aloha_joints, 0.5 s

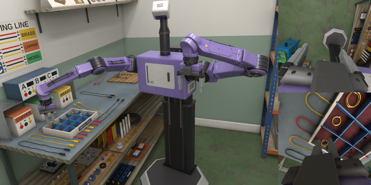R joints 107 4 -51 54 75 -83 103, 594 -499 65, 0 0 -100, -83 56 0, 21. L joints 152 77 66 130 0 -141 111, 318 280 301, 0 0 -100, 0 -100 0, 94. Torso joints 711. Base. Camera 1287 694 714, -75 -55 -37, -57 82 -8
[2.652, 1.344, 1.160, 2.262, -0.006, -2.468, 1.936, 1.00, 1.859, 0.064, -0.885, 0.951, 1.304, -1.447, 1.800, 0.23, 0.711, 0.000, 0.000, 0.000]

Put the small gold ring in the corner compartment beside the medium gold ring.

[2.653, 1.346, 1.160, 2.262, -0.006, -2.469, 1.937, 1.00, 1.784, 0.083, -0.857, 0.923, 1.301, -1.375, 1.774, 0.00, 0.711, 0.000, 0.000, 0.000]
